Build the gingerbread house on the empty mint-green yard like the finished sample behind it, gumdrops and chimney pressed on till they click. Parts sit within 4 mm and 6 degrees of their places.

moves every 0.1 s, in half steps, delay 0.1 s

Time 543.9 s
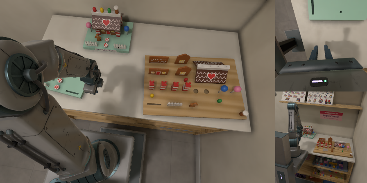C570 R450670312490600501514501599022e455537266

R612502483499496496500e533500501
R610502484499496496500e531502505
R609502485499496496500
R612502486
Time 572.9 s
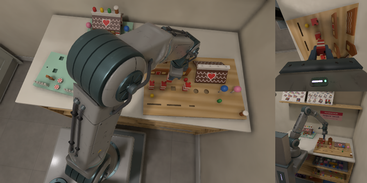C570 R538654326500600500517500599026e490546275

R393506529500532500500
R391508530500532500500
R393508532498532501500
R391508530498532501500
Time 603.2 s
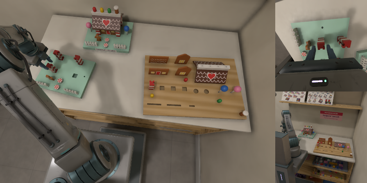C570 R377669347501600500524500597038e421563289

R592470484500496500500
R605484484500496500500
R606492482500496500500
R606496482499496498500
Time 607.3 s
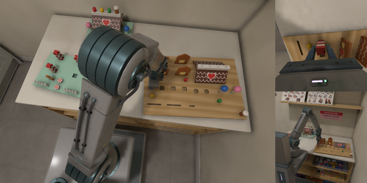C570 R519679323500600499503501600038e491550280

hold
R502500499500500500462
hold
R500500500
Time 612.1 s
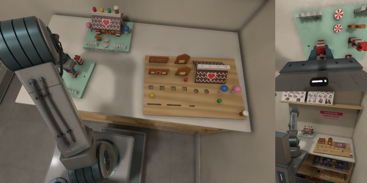C570 R407678340500600501403500524026e445555293

hold
hold
R502502499499500498512
hold
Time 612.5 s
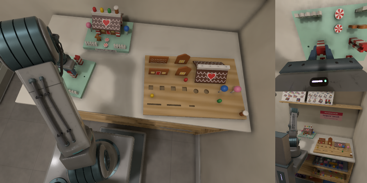C570 R407678340500600501403500524026e445556293

hold
hold
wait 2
R500490500
R500480500
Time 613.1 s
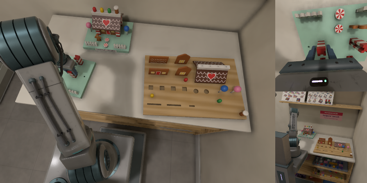C570 R407679340500600500403500524038e445556293

R500466500
R503456500
R517442504500504500500
R536436508500512500500
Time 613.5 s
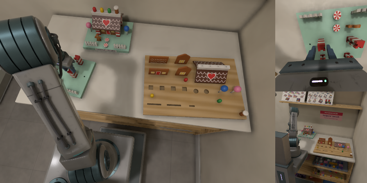C570 R408671340500600500403500524038e446553290

R567452513500522500500
R592474518500528500500
R606492522500532500500e535488488
R610502524500534500500e533494495
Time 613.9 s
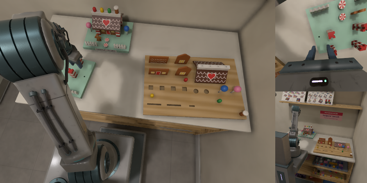C570 R423662343500600501409500540038e454548284

R609506522500534500500e535498501
R609506522500534500484e538500504
R609504522500534500500e536504506
R609504522500534500500
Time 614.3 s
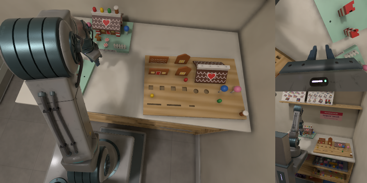C570 R446663348500600500422500562021e462547284

R609504522500534500500
R609504522499534498500
R609506522499534498500
R607506524500534500500
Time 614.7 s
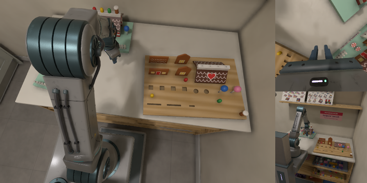C570 R469664352500600500440500580022e470548286

R609504522500534500500
R609506522500534500500
R607506524502534499500
R607506524502534499500
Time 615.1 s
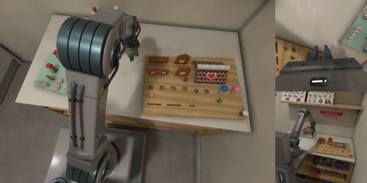C570 R493665358500600500462500593022e479552289

R608504521500532500500e535530522
R608504521500532500500
R603506522500532500500
R595508521500530500500
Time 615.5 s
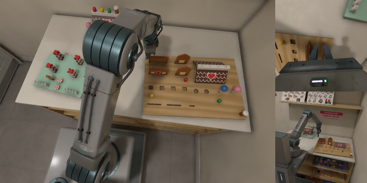C570 R516666362500600500486500599022e487559294

R577512516500524500500
R553514510500516497500
R526516506500510497500
R508514503
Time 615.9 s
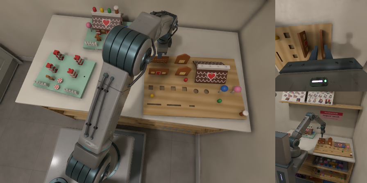C570 R530668365500600499502501600022e495567298

R500510500
hold
hold
hold
R500512500
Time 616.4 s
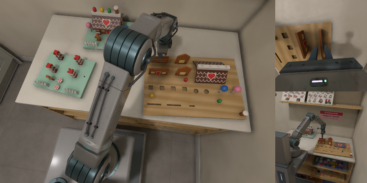C570 R531670366500600500503500600022e495568299

R499524498
R499536498
R500538500501500502500
R500534500
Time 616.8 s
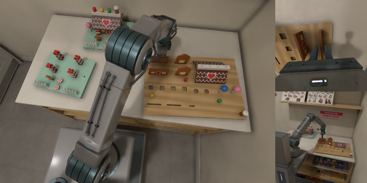C570 R530675365500600500503500600022e496570300

R500524500
R500514500
R500506500
R500502500
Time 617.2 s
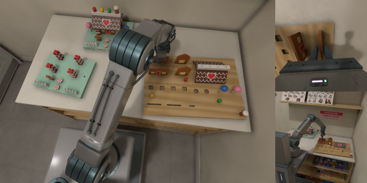C570 R530680365500600500503500600022e497572302

hold
R500500500500500500478
hold
hold
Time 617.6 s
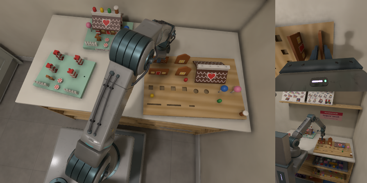C570 R530681365500600500503500600007e497573302

hold
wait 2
R500492500
R500482500
R500468500
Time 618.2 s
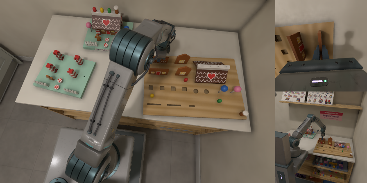C570 R530680365500600500503500600007e497572302

R494460500
R470462499
R440466501500502500500
R415472499499504498500
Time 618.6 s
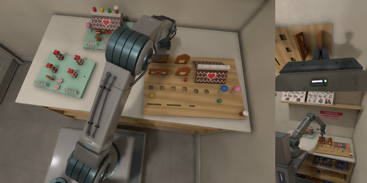C570 R528673365500600500503500600007e495568299

R402476500500504500500
R397480499500504500500e438470493
R395482501498506501500
R392484501
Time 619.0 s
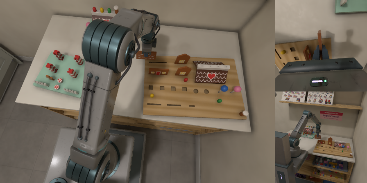C570 R509668365500600500506500600007e484561297

R395484501500504500500
R397484499500506500500
R395484498
R395484501500504500500
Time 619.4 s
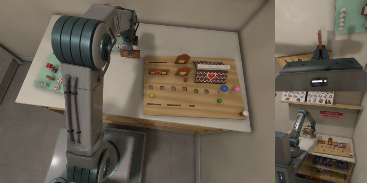C570 R486664365500600500510500600007e472556295

R397484499500504500500
R395484501500506500500
R395484501
R395484501500504503500
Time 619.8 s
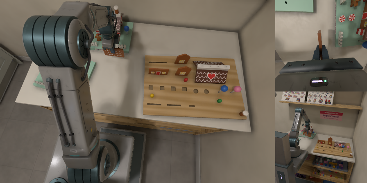C570 R463661365501600500513500599007e461554293

R397484499500506503500e449498493
R397484499500506500500
R394484499500504500500
R397484499500504500500
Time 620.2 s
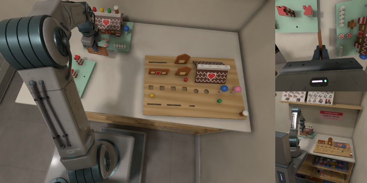C570 R441658365500600500517500598007e451553292

R397486499500504500500
R394488499500504500500
R395490501500506500500
R401494501
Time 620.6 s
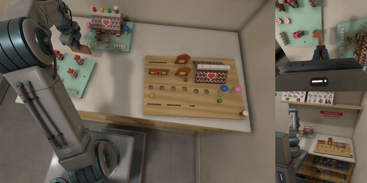C570 R418655365500600500520500598007e441556291

R408498500501504502500
R429508500
R455514499500502500500
R479518500
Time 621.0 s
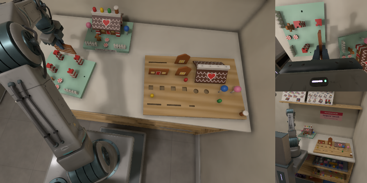C570 R399654365500600500523500597007e432560293

R493514501
R500508500
R502504499
hold
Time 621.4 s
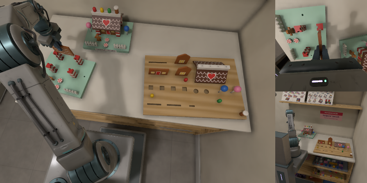C570 R396657365500600500524500597007e430562294

R500500500
hold
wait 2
R500504500
R500508500
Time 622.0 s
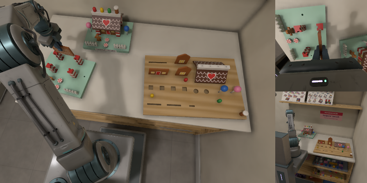C570 R396658365500600500524500597007e430562294

R500512500
R500516500
R502528499
R502540499
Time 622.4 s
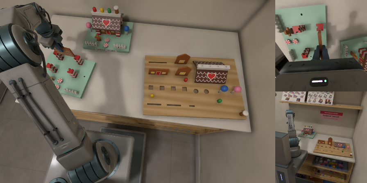C570 R396661365500600500524500597007e430563295

R500548500
R500550500
R500546500
R500540500
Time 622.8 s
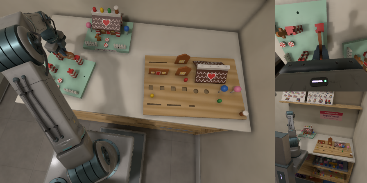C570 R396671365500600500524500597007e428567298

R500526500
R500514500
hold
hold
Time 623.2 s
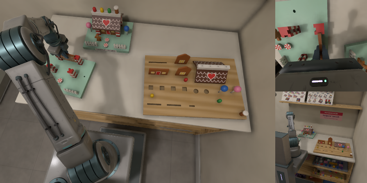C570 R396676366500600500524500597007e427570300

R502500499500500500515
hold
hold
hold
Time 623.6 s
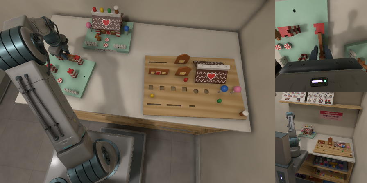C570 R396676365500600500524500597022e428570300

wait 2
R500500500
hold
R500494500
R500486500
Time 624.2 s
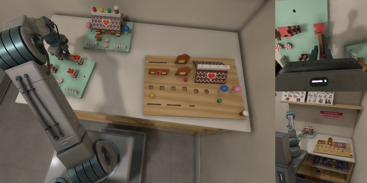C570 R396676365500600500524500597022e428570300

R500472500e498488489
R500460500
R511450498
R536446496
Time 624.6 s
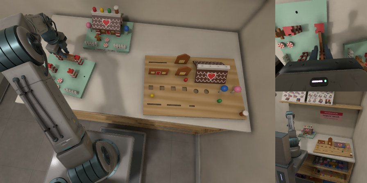C570 R396671365500600500524500597022e428567298

R564454492498498501500
R587468488498496501500
R602482483500494500500
R606492482
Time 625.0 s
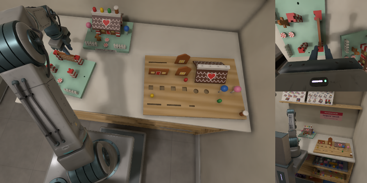C570 R408662364499600500522500598022e436559293

R606498485499496498500
R606504485499494498500
R608506484500494500500
R608506484500496500500e542484490
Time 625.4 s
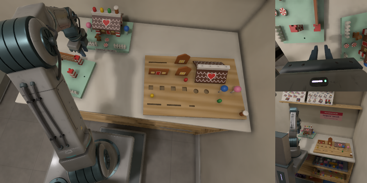C570 R431661360500600500518500598022e447553290

R606504485500496500500
R605506484500494500500
R608506484
R608506484499496498500
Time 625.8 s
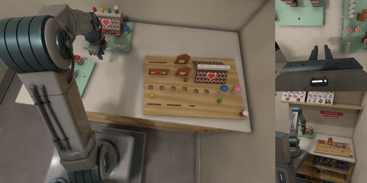C570 R454662357499600500515500599022e457550288

R605506484499494498500
R606506485
R608506484500496500500
R606506485500494500500
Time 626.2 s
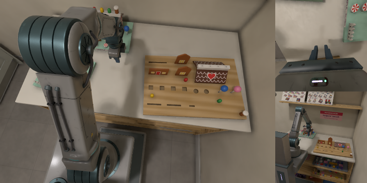C570 R476664353500600499511501599022e468549287

R605506484502494499500
R606506485502496499500e541508499
R606506485500496500500
R606508485500496500500
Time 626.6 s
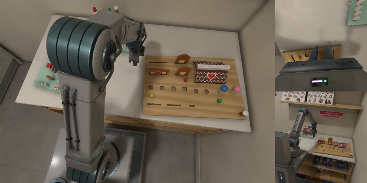C570 R499665350500600500507500600022e478550287

R603508485500494500500
R596510483
R582510488499496498500
R562512492
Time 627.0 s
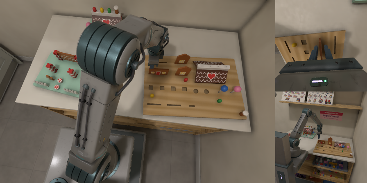C570 R521667347499600500504500600022e489554287

R536514496502498499500
R516514497
R502510499
R498506501
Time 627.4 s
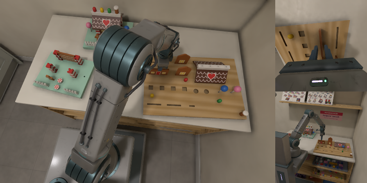C570 R530670345500600500502500600022e495556288

hold
R500500500
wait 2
R500502500
R500512500
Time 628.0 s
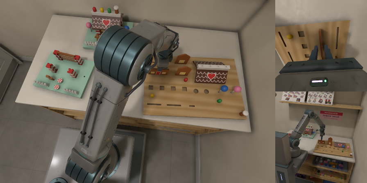C570 R530670346500600500502500600022e495557288

R499524498
R499534498
R500538500
R500534500
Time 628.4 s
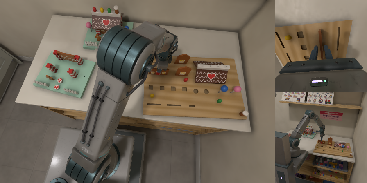C570 R530675345500600500502500600022e496559290

R500526500
R500514500
R500506500
hold
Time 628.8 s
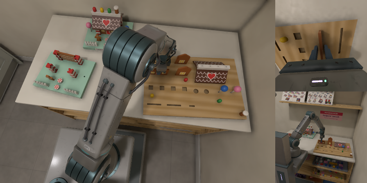C570 R530681345500600500502500600022e497562292

R500500500
R500500500500500500478
R500500500
hold
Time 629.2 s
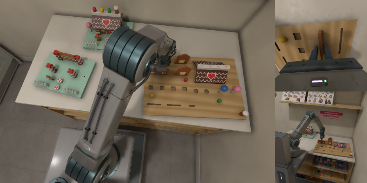C570 R530681346500600500502500600014e497562292

hold
hold
hold
R500492500
R500482500
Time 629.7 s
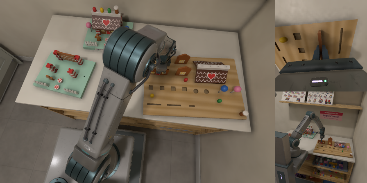C570 R530681346500600500502500600007e497562292

R500468500
R494460500
R469460498500502500500e470474486
R439466500500504500500e455470488
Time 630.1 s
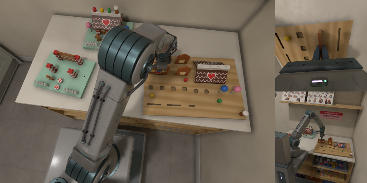C570 R529674345500600500503500600007e496559290

R411472500500504500500e447468488
R398478498500504500500e443470486
R392480498498504501500e443472486
R391482499498504501500
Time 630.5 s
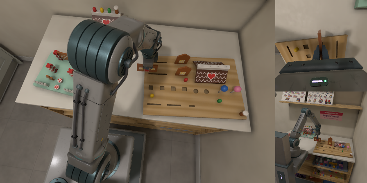C570 R510668345500600500506500600007e485552287

R391484499500506500500
R392484498
R392482498500504500500
R391484499498506501500
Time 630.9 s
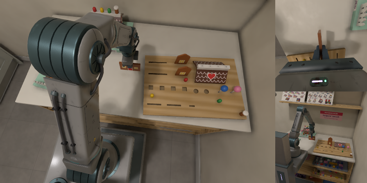C570 R487665345500600500509500600007e473547283

R391486499
R391484499501504502500
R392484498501506502500
R392484498
